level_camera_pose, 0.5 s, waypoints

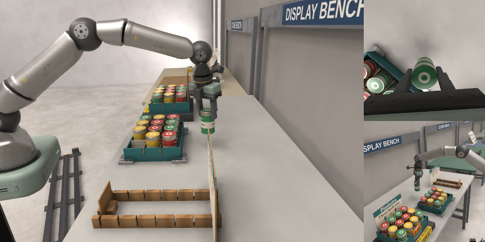R 79 306 839, 11 99 10, 72 0 -70, 51. Base. Camera 449, -2 36 93, 100 5 0
R520577460511599510572500430051 B500500500

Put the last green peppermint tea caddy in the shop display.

R485566454510599510570500428041
